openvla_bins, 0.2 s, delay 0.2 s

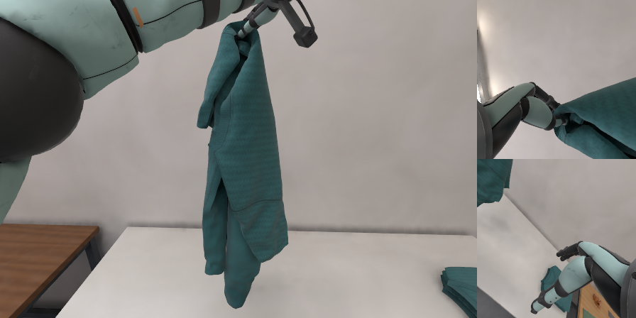R 484 75 220, 1 94 35, 5 -35 93, 81, tips 13 -10 103, 18 89 104, 3 90 105. L 13 -235 416, -59 23 78, -46 70 -55, 1, tips 13 -28 105, 18 -41 105, 3 -42 107. Base. Head 3 19. Camera 1534, 0 -94 -35

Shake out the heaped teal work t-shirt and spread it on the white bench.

128 128 128 128 128 128 255 128 128 128 128 128 128 128 128 128 129 136 129 149 119 118 0 128 128 128 128 128 128 128 128 128 128 128 128 128 128
